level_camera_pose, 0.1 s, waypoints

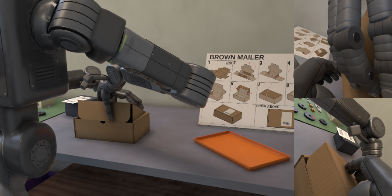R -165 324 1240, -10 97 22, -40 -24 88, 96, tips 16 -19 120, 19 108 123, 4 106 126, -13 107 122, -28 104 102. L -90 377 1333, 30 94 -18, -88 34 33, 79, tips 16 1 124, 21 -94 125, 4 -94 125, -13 -95 122, -27 -94 107. Base. Camera 427, -1 22 97, 100 4 0
R459581560490597522460476588096t500500500i500500500m500500500r500500500l500500500 L477594583530594482412534533079t500500500i500500500m500500500r500500500l500500500 B500500500

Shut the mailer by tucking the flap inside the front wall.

R457584555501600498456502590096t495504501i506491503l499500501 L470580591530594482412534533080t500499500i501499500l500499499
